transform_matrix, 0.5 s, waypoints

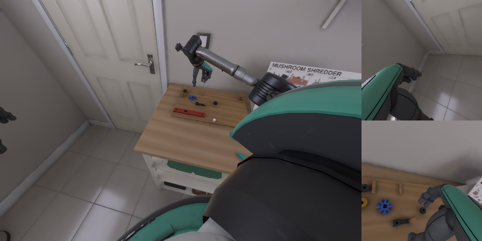R 505 -510 175, -1 3 -100, 10 -99 -3, 61, tips 15 9 125, 24 84 126, 6 85 125, -10 41 66, -22 39 60. L 486 189 279, 0 0 -100, -100 0 0, 96, tips 15 12 123, 21 -106 124, 4 -106 125, -13 -107 122, -28 -104 102. Base. Head -37 46. Camera 79 -48 527, 53 -42 -74, -60 -80 2
right matrix: 0.995 0.100 -0.012 0.505 0.100 -0.995 0.029 -0.510 -0.009 -0.030 -1.000 0.175; gripper: 0.061; thumb: 0.015 0.009 0.125; index: 0.024 0.084 0.126; middle: 0.006 0.085 0.125; ring: -0.010 0.041 0.066; little: -0.022 0.039 0.060
left matrix: 0.000 -1.000 0.000 0.486 -1.000 0.000 0.000 0.189 0.000 0.000 -1.000 0.279; gripper: 0.096; thumb: 0.015 0.012 0.123; index: 0.021 -0.106 0.124; middle: 0.004 -0.106 0.125; ring: -0.013 -0.107 0.122; little: -0.028 -0.104 0.102
base: 0.000 0.000 0.000
head: -0.647 0.802

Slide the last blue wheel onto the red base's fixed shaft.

right matrix: 0.995 0.100 -0.008 0.559 0.100 -0.995 0.016 -0.538 -0.007 -0.016 -1.000 0.056; thumb: 0.015 0.008 0.125; index: 0.024 0.085 0.125; little: -0.021 0.039 0.060
head: -0.649 0.800
